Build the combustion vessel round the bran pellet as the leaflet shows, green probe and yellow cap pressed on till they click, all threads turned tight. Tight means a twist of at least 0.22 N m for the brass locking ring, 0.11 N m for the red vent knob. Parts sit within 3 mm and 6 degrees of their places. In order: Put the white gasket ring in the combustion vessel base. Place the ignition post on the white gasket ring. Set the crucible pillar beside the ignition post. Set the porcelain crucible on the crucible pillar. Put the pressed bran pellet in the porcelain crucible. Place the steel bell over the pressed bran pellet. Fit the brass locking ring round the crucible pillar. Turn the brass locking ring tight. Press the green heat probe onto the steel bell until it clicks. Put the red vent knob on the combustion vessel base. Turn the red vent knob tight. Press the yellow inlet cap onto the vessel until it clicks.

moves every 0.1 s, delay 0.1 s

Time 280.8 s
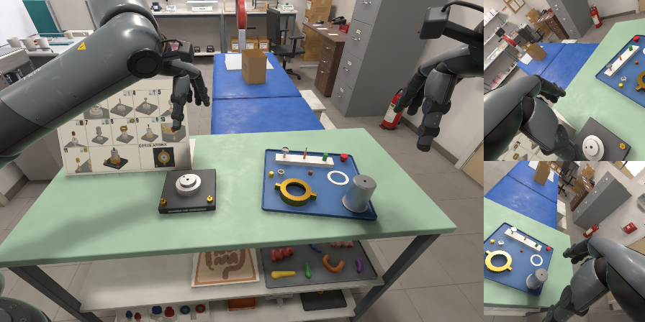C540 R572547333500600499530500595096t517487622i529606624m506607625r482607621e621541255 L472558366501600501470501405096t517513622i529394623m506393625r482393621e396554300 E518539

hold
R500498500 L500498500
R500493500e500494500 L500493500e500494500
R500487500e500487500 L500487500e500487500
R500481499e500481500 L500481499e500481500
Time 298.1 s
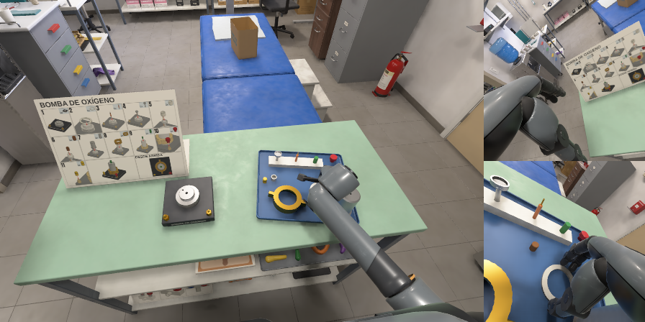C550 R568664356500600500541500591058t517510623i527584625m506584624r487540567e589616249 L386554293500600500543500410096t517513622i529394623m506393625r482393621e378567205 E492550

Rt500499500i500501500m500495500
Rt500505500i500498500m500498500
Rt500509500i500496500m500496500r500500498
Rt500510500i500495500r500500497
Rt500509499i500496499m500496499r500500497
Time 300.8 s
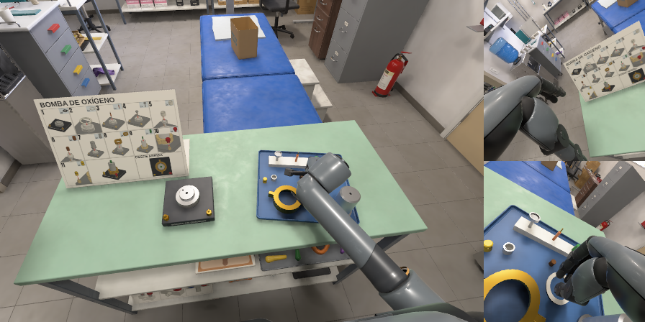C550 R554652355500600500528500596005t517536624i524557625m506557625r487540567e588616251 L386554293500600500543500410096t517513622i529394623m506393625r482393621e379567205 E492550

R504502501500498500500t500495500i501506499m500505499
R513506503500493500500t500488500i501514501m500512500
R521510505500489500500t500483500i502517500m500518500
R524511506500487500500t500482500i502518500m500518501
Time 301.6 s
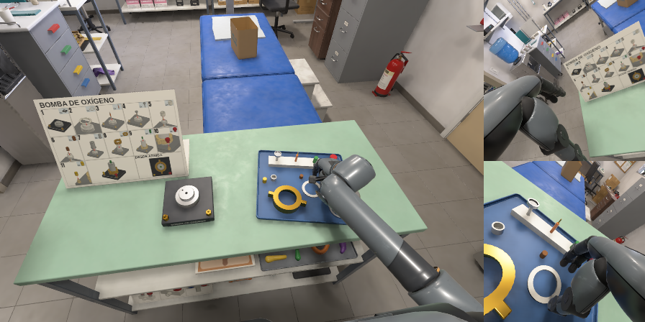C550 R565657358500600500506500600062t517508624i527586625m506586625r487540567e597611250 L386554293500600500543500410096t517513622i529394623m506393625r482393621e378567204 E492550

hold
hold
hold
R493506500
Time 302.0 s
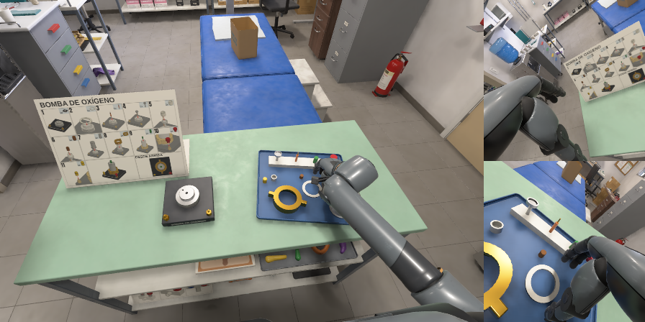C550 R566657358500600500505500600078t517500624i528594625m506594625r487540567e598610250 L386554293500600500543500410096t517513622i529394623m506393625r482393621e378567205 E492550

R487512501
R488514501
R492513500
R497511500
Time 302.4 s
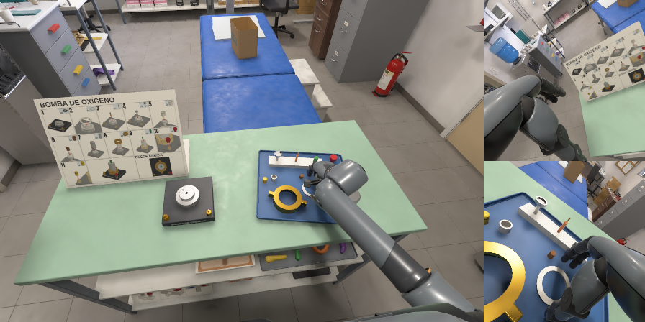C550 R562662358500600500505500600078t517500624i528594625m506594625r487540567e595612250 L386554293500600500543500410096t517513622i529394623m506393625r482393621e379567204 E492550

R500508500
hold
R500504499499500501500
hold
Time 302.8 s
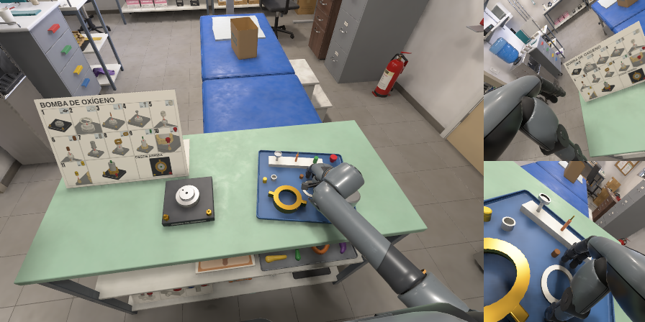C550 R561664359500600501505499600078t517500624i528594625m506594624r487540567e594613250 L386554293500600500543500410096t517513622i529394623m506393625r482393621e379567205 E492550

hold
R500501499
R500500499t500502500i500498500m500497501
Rt500504500i500496500m500495500
R500500500t500504500i500496500
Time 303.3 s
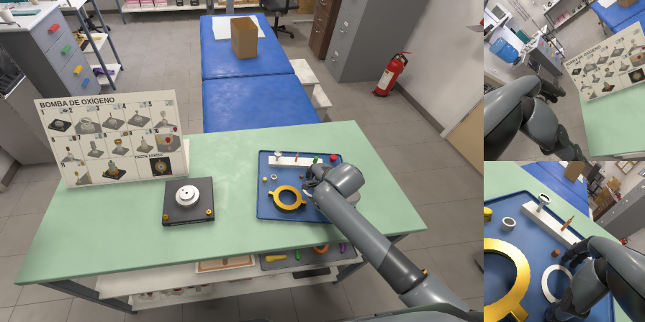C550 R561664358500600500505500600078t517500624i528594625m506594625r487540567e594613250 L386554293500600500543500410096t517513622i529394623m506393625r482393621e378567205 E492550

Rt500504500i500496500m500495500
Rt500504500i500496500m500495500
Rt500504500i500495500m500495500
Rt500504500i500495500m500495500
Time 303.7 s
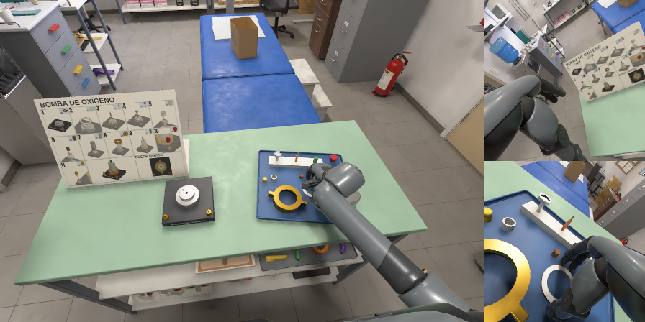C550 R561664358499600500505500600067t517505624i527588625m506589624r487540567e594613250 L386554293500600500543500410096t517513622i529394623m506393625r482393621e379567205 E492550

Rt500504500i500495500m500495500
Rt500504500i500495500m500495500
Rt500499500i500501500m500495500
Rt500504500i500498500m500498500
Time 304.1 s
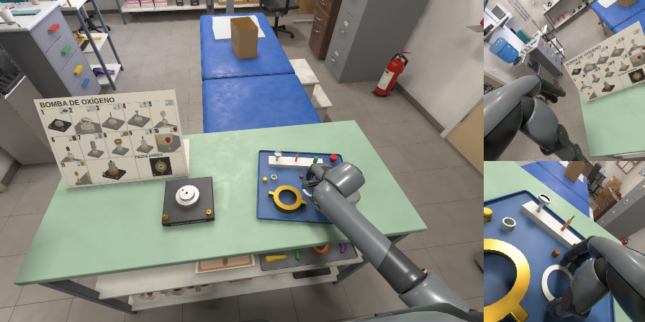C550 R561664358499600500505500600059t517508624i527583625m506583624r487540567e594613250 L386554293500600500543500410096t517513622i529394623m506393625r482393621e379567205 E492550

Rt500507500i500497500r500500499
Rt500508500m500499500r500500498
Ri500496500m500497500r500500497
Rt501507500
R501501500i500496500m500496500
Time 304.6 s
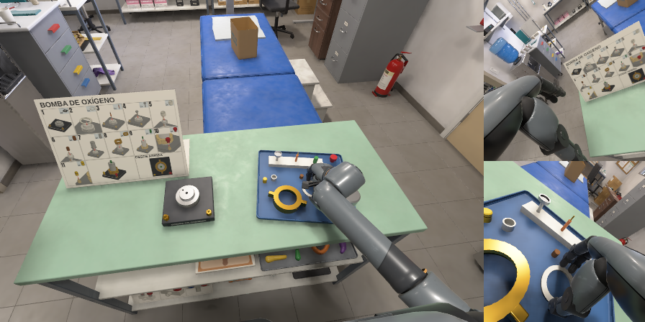C550 R561664358499600500505500600055t516511624i527582625m506582625r487540565e594613251 L386554293500600500543500410096t517513622i529394623m506393625r482393621e379567205 E492550

Rt501508499i500495499m500495499r500501499
Rt500508499i500495499m500495499r500501499
Rt500507499m500495499r500501499
Rt500509499i500497500m500494499r500500499
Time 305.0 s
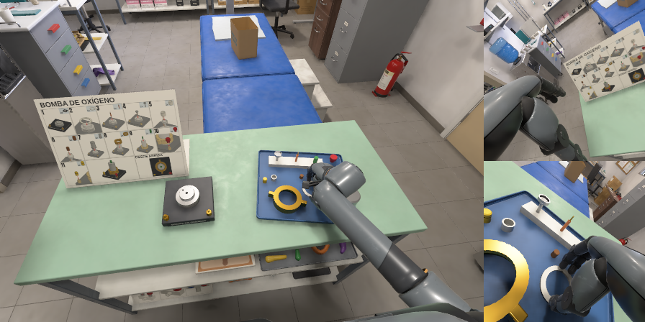C550 R561664358499600500505500600047t517515623i526577624m506580625r487541563e594613250 L386554293500600500543500410096t517513622i529394623m506393625r482393621e379567205 E492550

R500499499t500510499r500500498
R500496499t500511499i500496500m500493499
R500487500
R499479500t501513498i500495499m500492498r500500499
R497474500
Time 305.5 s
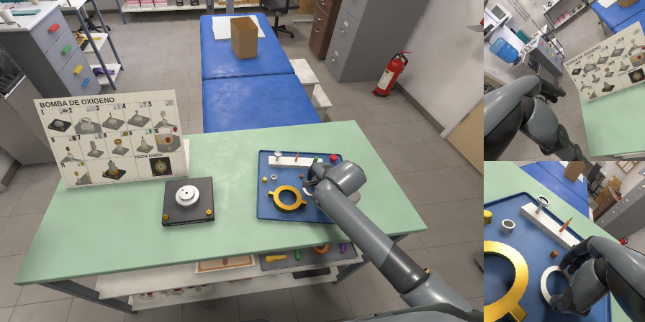C551 R561661358499600500505500600047t516515624i526577624m506580625r487541561e595612250 L386554293500600500543500410096t517513622i529394623m506393625r482393621e378567204 E492550

R492474500500499499500t502515498i500494499m500491498
R475480498500494500500e501498509
R457488496500490500500t502517497i500493499m500490498r500501499e497501512
R448493494500488500500t502518497r500501498
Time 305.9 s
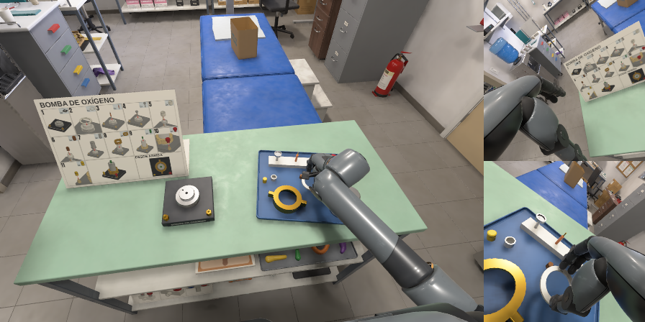C550 R556651358500600500502500600047t516515624i526577624m506580625r487541560e596611253 L386554293500600500543500410096t517513622i529394623m506393625r482393621e378567205 E492550

R445494494499487500500t502520496i499492499m500489497
R445494494499487500500
R445495494500487501500t502522496i499491499m500488497r500500499
R446495494500487501500
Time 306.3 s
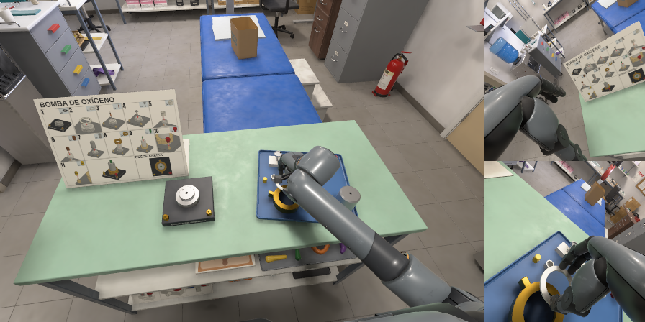C550 R533648355500600499483501599046t516515624i526577624m506580625r487542558e590613259 L386554293500600500543500410096t517513622i529394623m506393625r482393621e379566205 E492550

R446495494500487501500t502524495i499490498m500487496
R445495494500488501500
R445495493500488500500
R445494493500487500500m500487497r500501499
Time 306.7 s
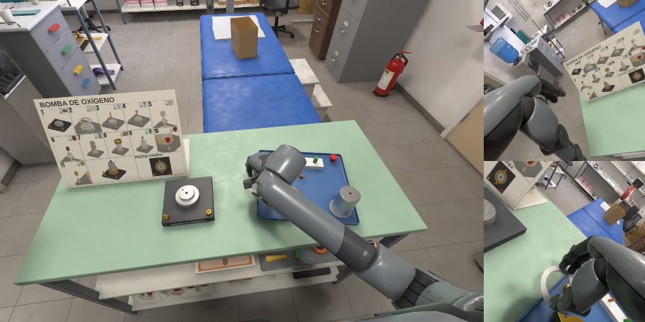C550 R509646352499600500464500593046t516515624i526576624m506580625r487542558e581615268 L386554293500600500543500410096t517513622i529394623m506393625r482393621e378566205 E492550

R445495494500487501500
R446495494500488501500
R446495494500488501500
R446495494500487501500e471492522
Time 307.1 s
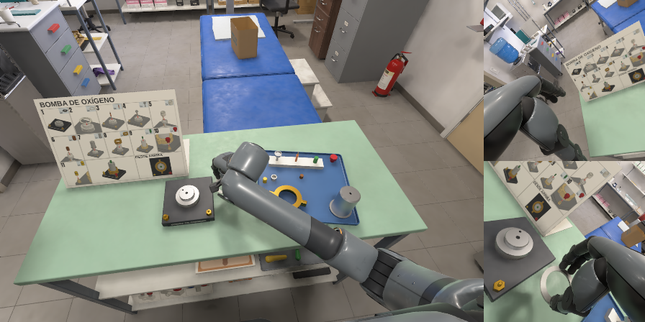C550 R485644349500600499447500585046t516515624i526576624m506579625r486543557e569615277 L386554293500600500543500410096t517513622i529394623m506393625r482393621e378566205 E492550

R448495494500487501500
R455497495500489501500e476490519
R465500496500492501500e485488521
R479505498e493491514
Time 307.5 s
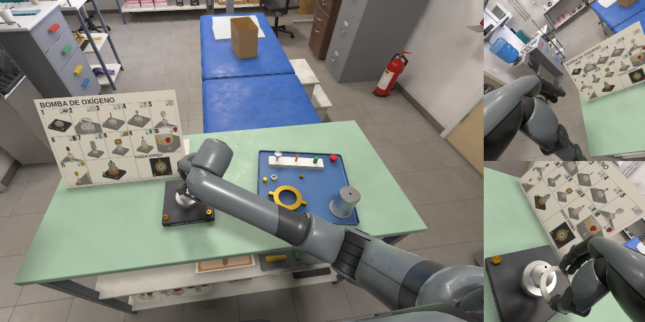C550 R463642346500600499432500574046t516515624i526576624m506579625r486543557e556611286 L386554293500600500543500410096t517513622i529394623m506393625r482393621e379567204 E492550

R491509499500499500500
R497507499
hold
R501500500500500501500
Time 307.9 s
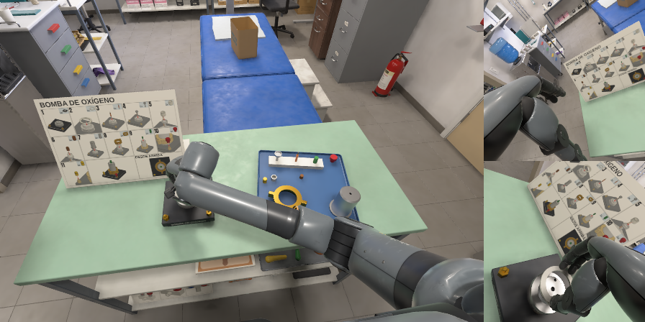C550 R456645345500600499430501571046t516515624i526576624m506579625r486543557e554609289 L386554293500600500543500410096t517513622i529394623m506393625r482393621e378567204 E492550

hold
hold
R501504501
R501508501
